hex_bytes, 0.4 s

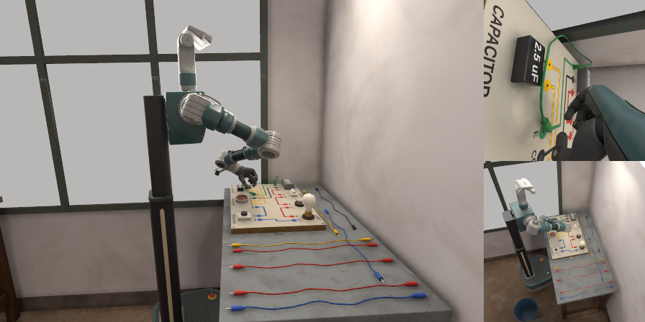R 49 461 1396, 50 79 -37, 60 0 80, 10, tips 17 29 107, 18 64 108, 7 43 74, -10 40 66, -22 39 59. Base. Camera 1323, 0 22 98, 100 2 0

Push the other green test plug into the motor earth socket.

81E8028397E67917EFE5E800800800800800800800800800800800800800800800800800800
